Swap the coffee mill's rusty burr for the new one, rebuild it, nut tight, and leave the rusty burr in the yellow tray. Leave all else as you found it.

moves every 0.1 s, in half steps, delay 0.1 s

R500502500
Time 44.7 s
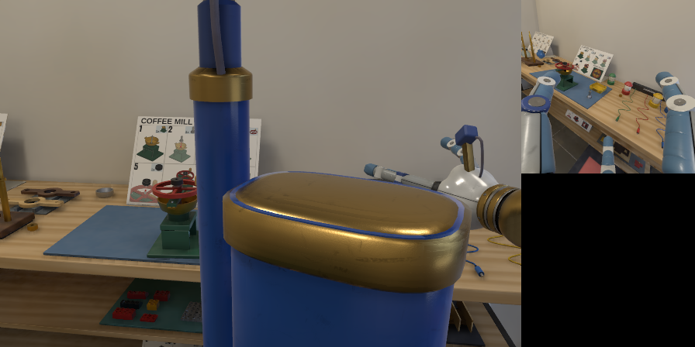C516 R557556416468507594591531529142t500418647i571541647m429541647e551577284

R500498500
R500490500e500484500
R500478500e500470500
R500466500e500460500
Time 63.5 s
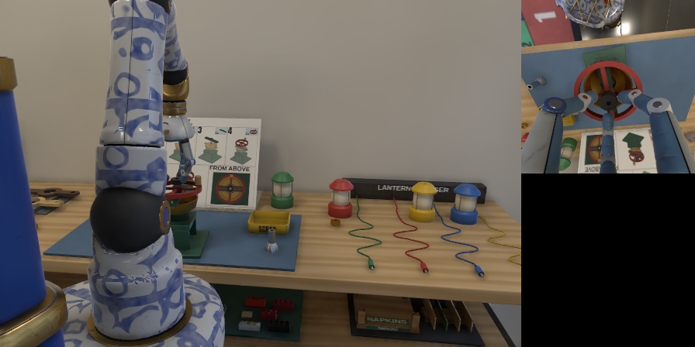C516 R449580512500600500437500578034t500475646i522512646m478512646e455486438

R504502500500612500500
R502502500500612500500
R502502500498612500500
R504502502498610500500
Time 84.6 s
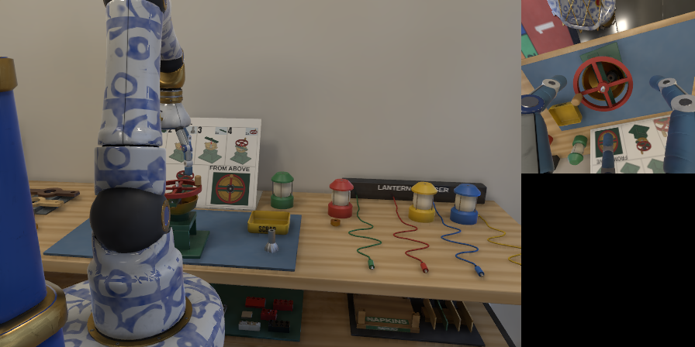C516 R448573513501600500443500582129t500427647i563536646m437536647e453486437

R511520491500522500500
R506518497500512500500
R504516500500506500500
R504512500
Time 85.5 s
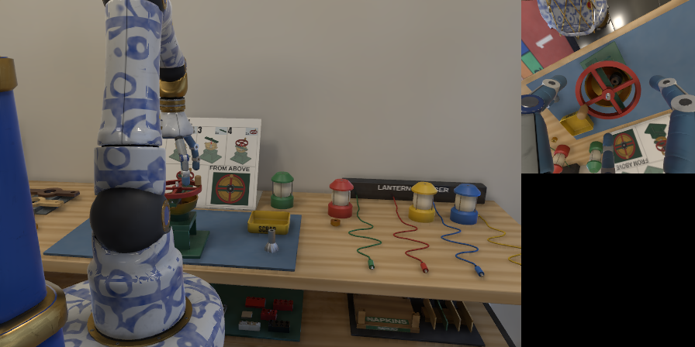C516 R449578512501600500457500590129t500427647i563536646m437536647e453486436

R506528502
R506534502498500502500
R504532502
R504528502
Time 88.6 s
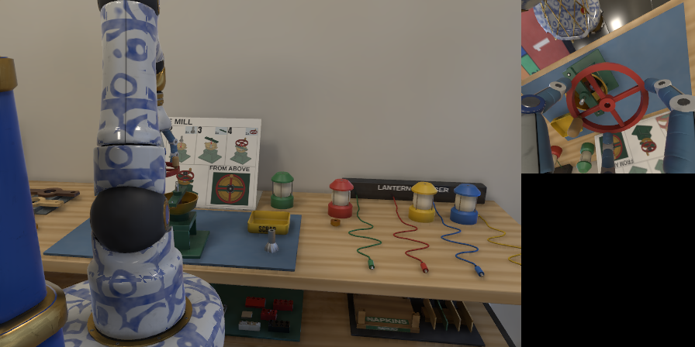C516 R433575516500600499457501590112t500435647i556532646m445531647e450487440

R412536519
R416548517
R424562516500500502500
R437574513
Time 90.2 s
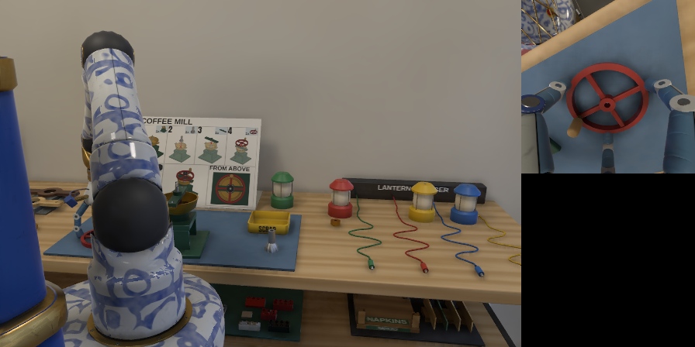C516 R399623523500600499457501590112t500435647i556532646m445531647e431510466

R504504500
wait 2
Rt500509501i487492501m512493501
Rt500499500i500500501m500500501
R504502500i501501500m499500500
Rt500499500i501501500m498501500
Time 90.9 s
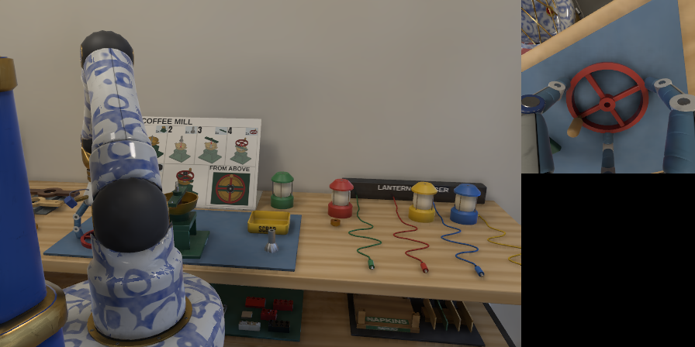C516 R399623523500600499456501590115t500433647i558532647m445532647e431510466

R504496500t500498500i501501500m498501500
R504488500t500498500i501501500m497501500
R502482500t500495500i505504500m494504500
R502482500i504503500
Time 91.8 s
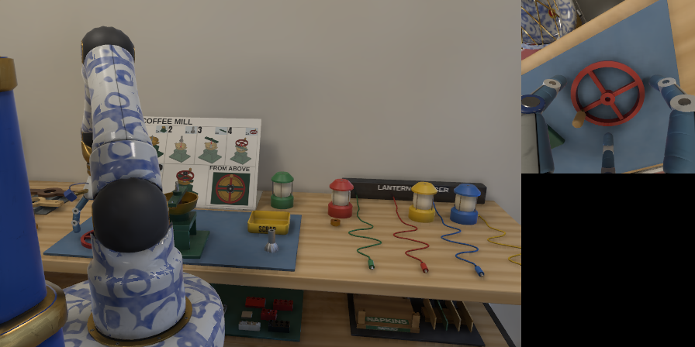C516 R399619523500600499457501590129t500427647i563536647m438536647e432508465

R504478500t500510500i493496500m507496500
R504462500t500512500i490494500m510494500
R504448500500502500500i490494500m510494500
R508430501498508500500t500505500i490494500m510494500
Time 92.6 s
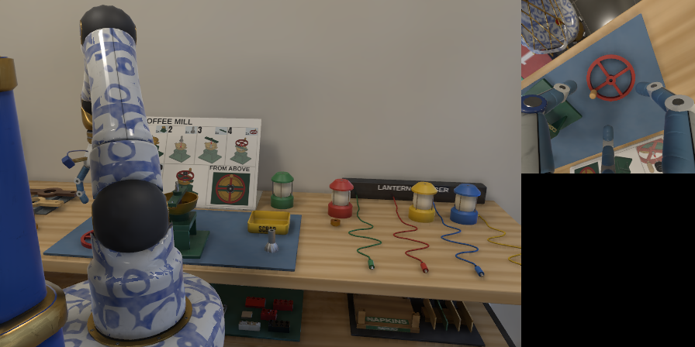C516 R402596522499600499465501594090t500443647i544525647m456526647e436498456

R571428490496524498500t500508500i490494500m510494500
R581440487496524498500t500508500i489494500m511494500
R591454485496526498500t500511500i489494500m511494500
R596470484496524500500t500512500i489494500m511494500
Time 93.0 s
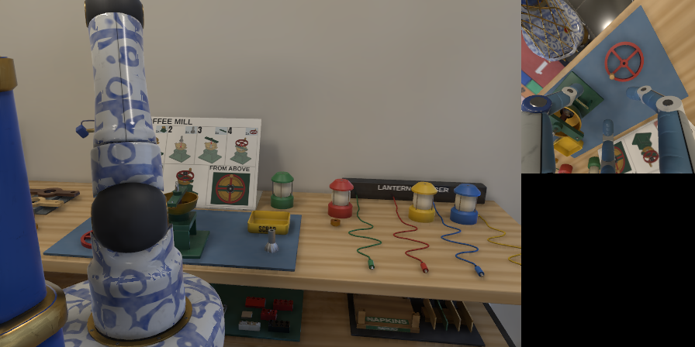C516 R416579519500600497482503598064t500453647i532518647m468519647e442491447

R598480482496522500500t500513500i495497500m505497500
R600494482496520498500t500513500i496497500m505497500
R594506484498518498500t500504499i498499499m502498499
R573518488498512498500t500509496i486492494m515491494
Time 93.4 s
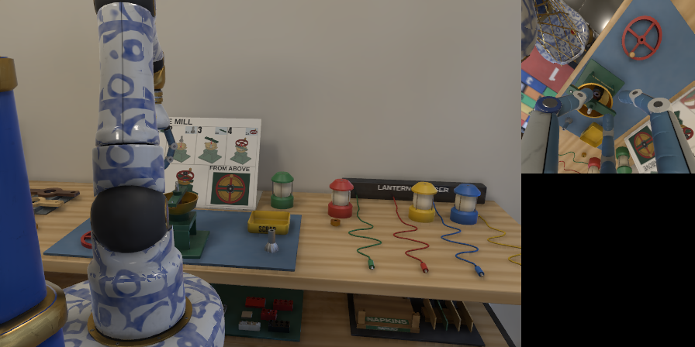C516 R437574515499600495500505600040t500469647i523513647m477513647e449488441

R555526490498508498500t500503500i499500500m501499500
R533528495t500503501
R512524499498502500500t500501502
R504516500t500508497i491494496m509495496
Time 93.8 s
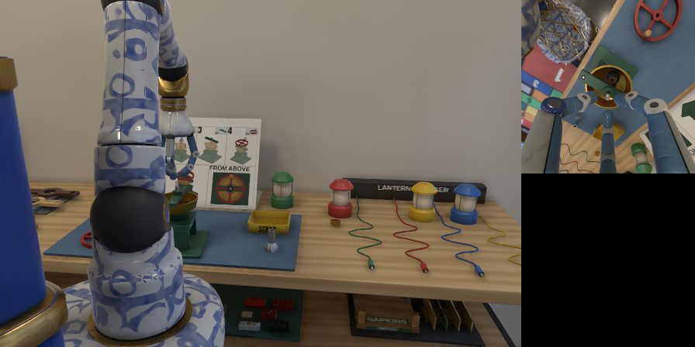C516 R449578512500600495507505600029t500474646i518511646m482510646e451487440

Rt500501500i501500500m499501500
hold
hold
Ri503502501
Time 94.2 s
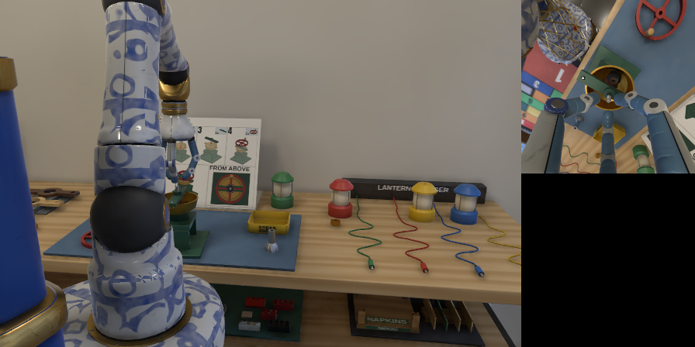C516 R449580512500600494507506600027t500477646i518510645m482510646e452488441

hold
R504504500
R504516502
R502528502
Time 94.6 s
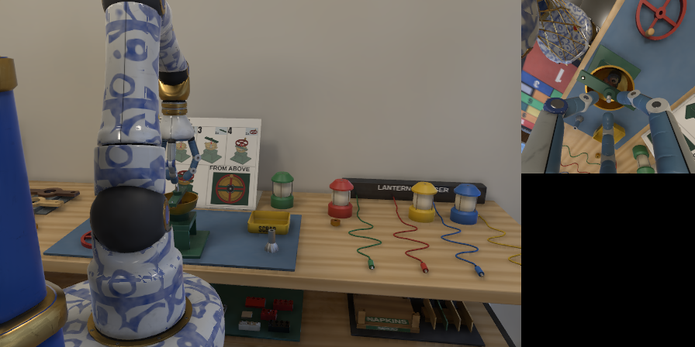C516 R449581512500600494507506600031t500476647i521512646m480512646e452488441

R502534500500500498500
R504536500
R504530500
R504522500
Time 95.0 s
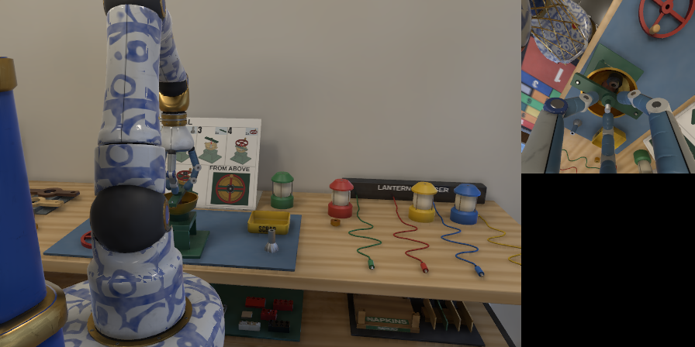C516 R449587512501600494507506600032t500476647i521512646m479512646e451489443

R502512500
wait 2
Rt500502500i498499500m502499500
Rt500505500i496498500m504498500
hold
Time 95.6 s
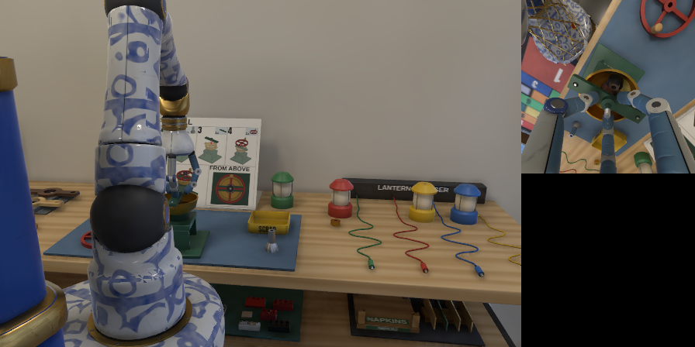C516 R449589512501600494507506600030t500477646i520511646m480511646e451489444

Rt500505500i496498500m504498500
Rt500505500i496498500m504498500
Rt500505500i496498500m504498500
Rt500505500i496498500m504497500
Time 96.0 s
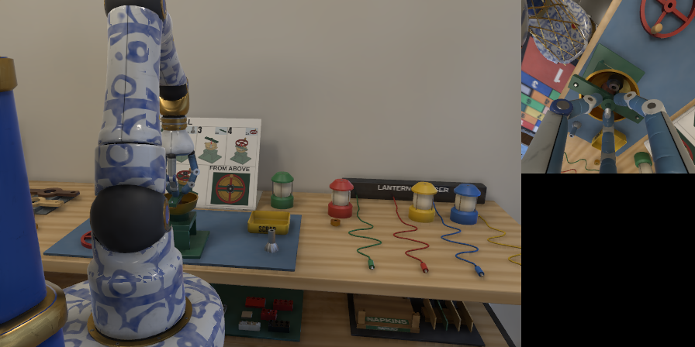C516 R449589512501600494507506600019t500482647i515509647m485509647e451489444

R504506502t500502499i498498499m502498499
Rt500506497i493495496m508495496
Rt500510495i488493493m513493493
Rt500511494i486493492m514492492
Rm514493492
R504504502t500510495
R504494502
R504482500
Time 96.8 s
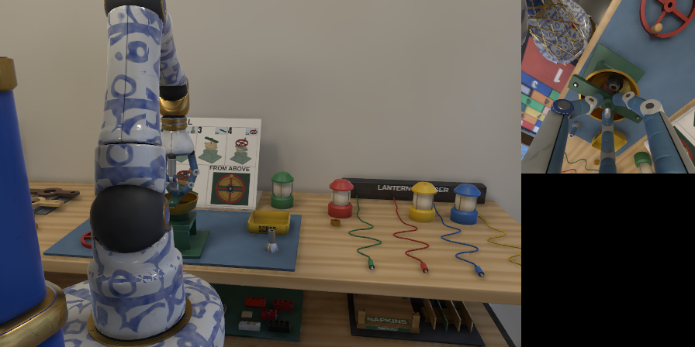C516 R449589512501600494507506600017t500484646i515508646m485508647e451489444

R504466500
R504454502
R504446502
R508444501500498500500
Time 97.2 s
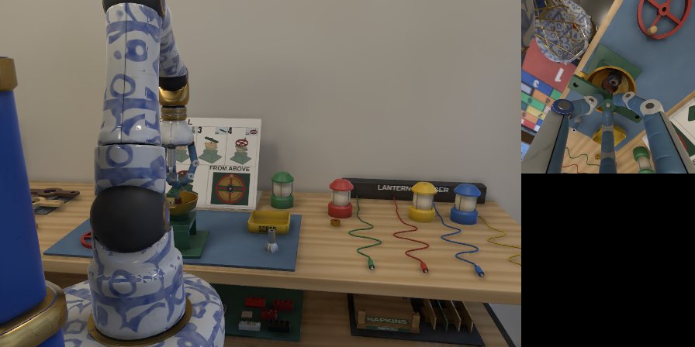C516 R449582512501600494507506600016t500484646i515508646m485508647e451488441

R518436501500496500500
R532428501500492502500
R552426498500490502500
R570436498500488500500
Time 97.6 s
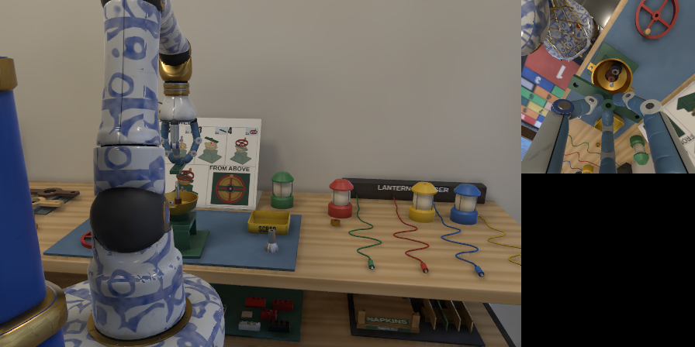C516 R452567512501600495504505600016t500484646i515508646m485508647e452486437

R585468497498486500500
R593504498498486500500
R583544497500484500500t500509496i485494492m515494492
R566576497500484500500
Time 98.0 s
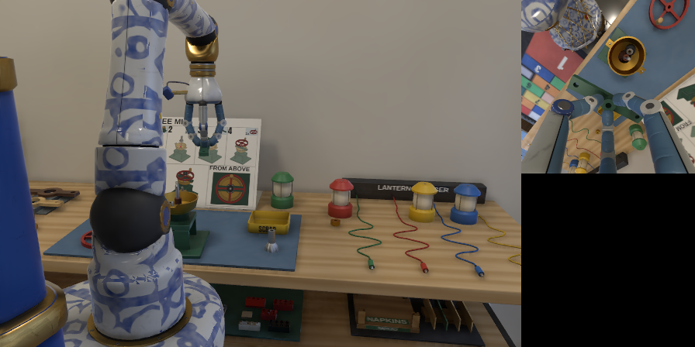C516 R469559511501600494494506600016t500484646i515508646m485508647e457486436

R548594498500484500500
R534598499500484498500
R524600498500484498500
R520604500500484500500
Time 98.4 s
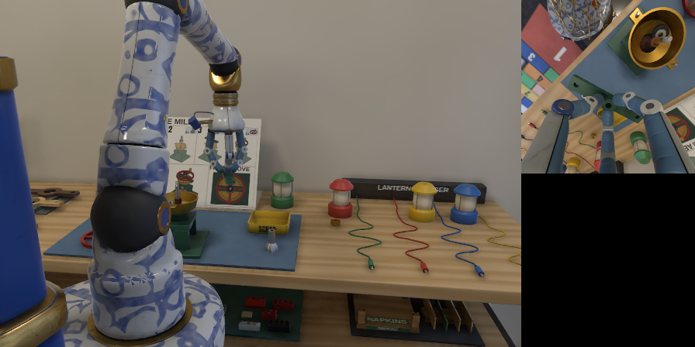C516 R480577510501600494482506598016t500484646i515508646m485508647e461488441

R516606499500486500500e497520538
R510604499500488500500
R506598500500488500500
R504592500502490500500i485494492m516495491
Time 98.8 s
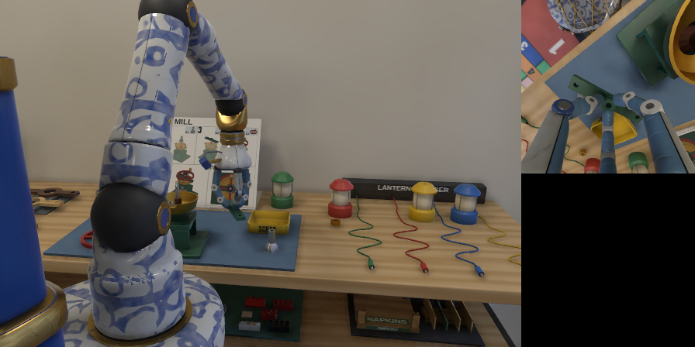C516 R484600510502600494471507595016t500484646i515508646m485508647e463494450

R502578500502494500500
R502562498500496500500
R502544500
R502526500
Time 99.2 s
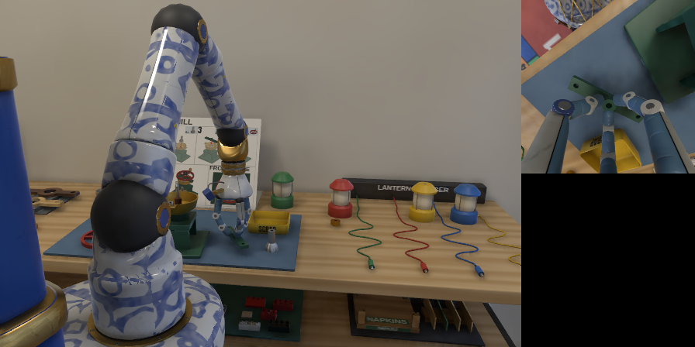C516 R484617509502600494465507594016t500485646i515508647m486509646e466500458

R502516500
R502512502
R502508502
Rt500509496i486493493m513492493
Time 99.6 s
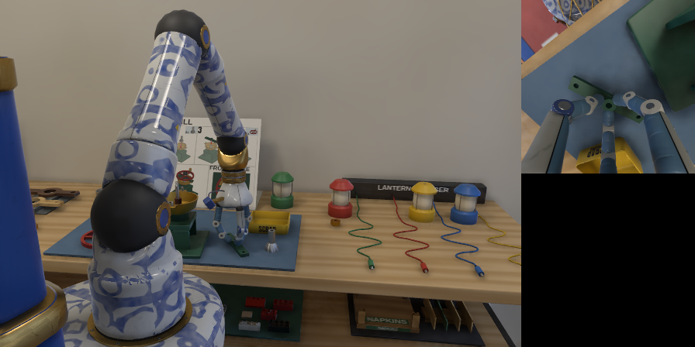C516 R484621509502600494465506594017t500485646i515508646m486509646e467502460

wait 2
R502506500t500505498i493496497m507496497
Rt500501500i499500500m500501500
R502504500t500499500i501501500m499501500
Rt500498500i502501500m498501500
R502496500t500497500i502501500m498501500
R502482500t500497500i503501500m497501500
R502462502t500497500m498501500
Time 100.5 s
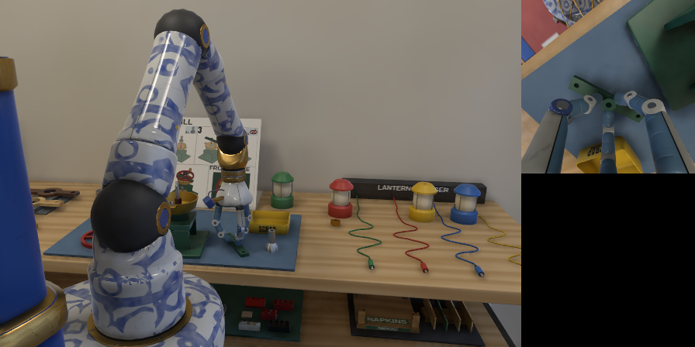C516 R484620509502600494465507593022t500482646i517509647m483510646e467501460

R502444502i502501500
R500424502500506502500t500498500i501501500m499500500
R494410502500516502500m499500500
R488404503500538506500
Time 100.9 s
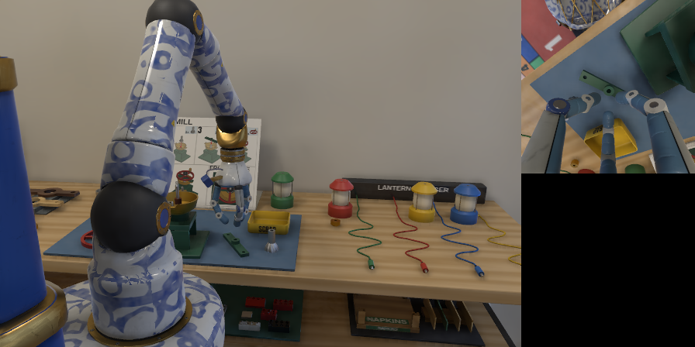C516 R483605510502600494469506595026t500479646i519510647m482511646e465496453

R480402504499562512500
R472406504495578516500
R466414503493586517500
R457424505489588517500
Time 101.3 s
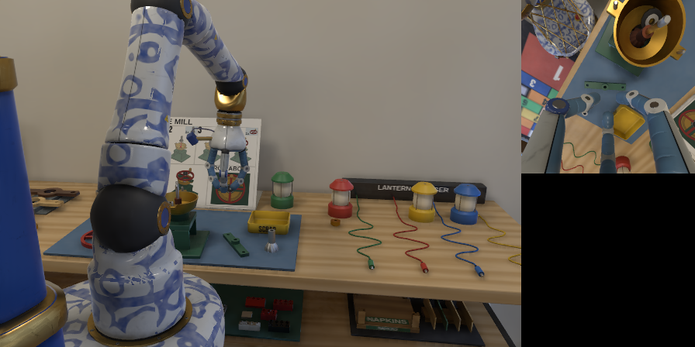C516 R477583510491599495516506598027t500478646i519511647m481511646e461490444

R449434506487588517500
R437446507482588519500
R429458504478586518500
R417480505476586518500
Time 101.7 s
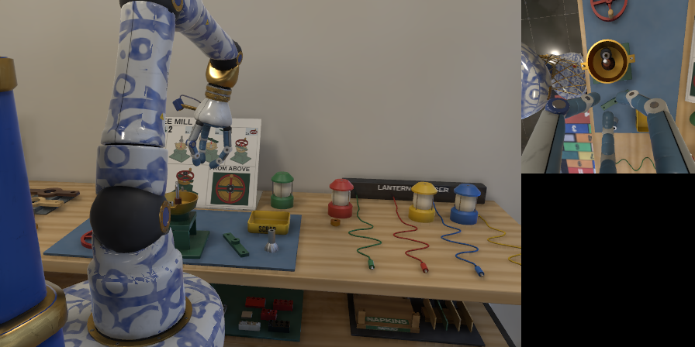C516 R464569511476597496572520566027t500478646i519511647m481511646e458487440

R413504507476582518500
R425536506476570518500
R442562503479558514500
R468568503485536509500
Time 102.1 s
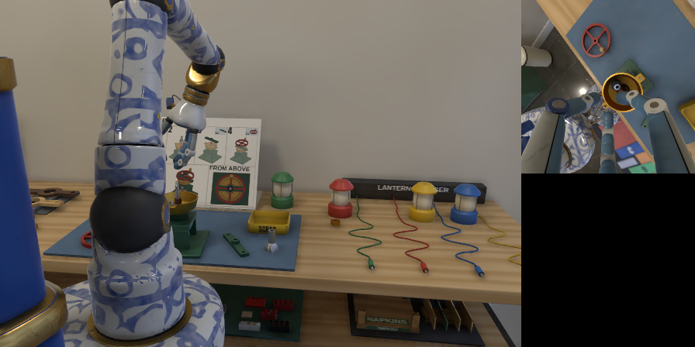C516 R446572512463593498592537512027t500478646i519511647m481511646e455487439

R488564501494516505500
R500560500
R504550500
R506540500500500500500
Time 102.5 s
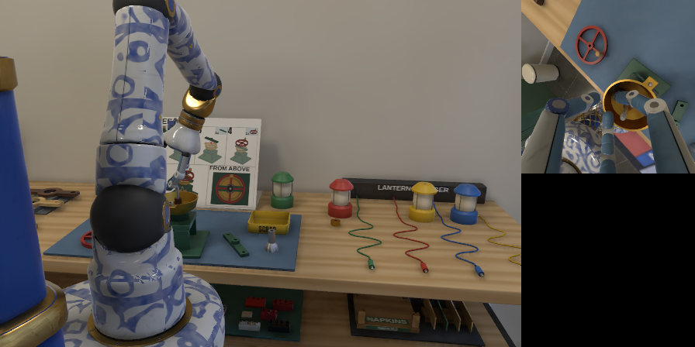C516 R442585512459591498591541499027t500478646i519511647m481511646e455489444

R506530500
R504518500
hold
hold
